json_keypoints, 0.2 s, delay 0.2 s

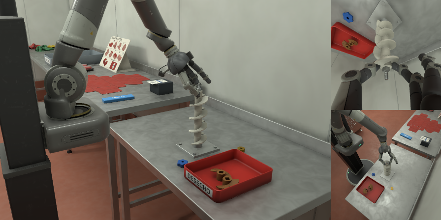R 585 34 268, 42 -39 -82, 75 66 7, 27, tips 0 -26 176, 30 95 176, 0 24 178, -30 94 176. Camera -141 -956 610, 47 82 -33, 86 -50 -1
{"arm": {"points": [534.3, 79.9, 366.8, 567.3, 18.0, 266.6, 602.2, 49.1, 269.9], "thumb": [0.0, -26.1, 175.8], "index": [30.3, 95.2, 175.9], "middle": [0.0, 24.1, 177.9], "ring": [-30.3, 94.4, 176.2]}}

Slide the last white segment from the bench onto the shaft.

{"arm": {"points": [534.2, 80.2, 366.9, 562.1, 13.8, 266.3, 607.1, 53.9, 270.5], "thumb": [0.0, -34.9, 176.0], "index": [30.3, 103.2, 171.9], "middle": [0.0, 32.6, 178.1], "ring": [-30.3, 103.4, 172.2]}}
